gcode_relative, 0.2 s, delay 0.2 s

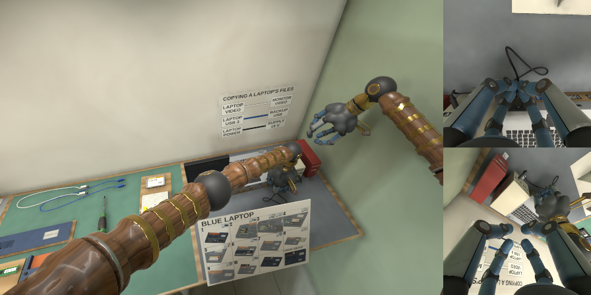R 756 -405 339, 21 36 -91, -29 91 30, 30, tips 0 -24 179, 24 0 178, 0 25 179, -25 0 178. L 668 -282 55, 1 0 -100, -85 53 -1, 4, tips 0 12 178, 12 1 177, 3 -12 178, -13 3 178. Base. Camera 117 -6 952, 68 0 -73, 0 -100 0

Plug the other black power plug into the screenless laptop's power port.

T1 G91 G1 X0.0 Y0.0 Z0.0 A0.0 B0.0 C0.0 S29.5
T2 G91 G1 X2.3 Y0.4 Z0.0 A0.0 B0.0 C0.0 S0.0
T2 M100 (thumb) 0.0 -1.3 -0.8
T2 M100 (index) 0.6 -0.3 1.0
